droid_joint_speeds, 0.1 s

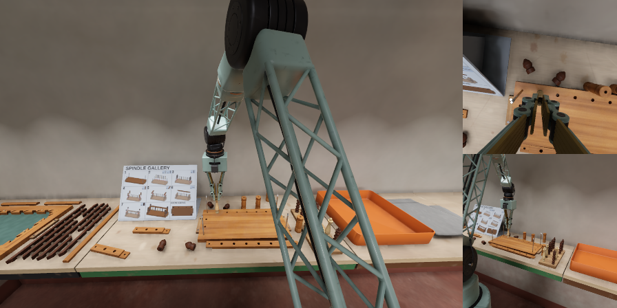R joints 0 28 103 0 49 19, 758 -2 982, 0 0 -100, -33 -94 0, 8. Torso joints 11. Base. Head -21 20. Camera 66 177 1482, 88 -34 -34, -36 -93 0

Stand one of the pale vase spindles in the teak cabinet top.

[0.00, -0.03, 0.01, -0.01, 0.01, 0.01, 1.00, 0.001, 0.000, 0.000, 0.00, 0.00, 0.00]
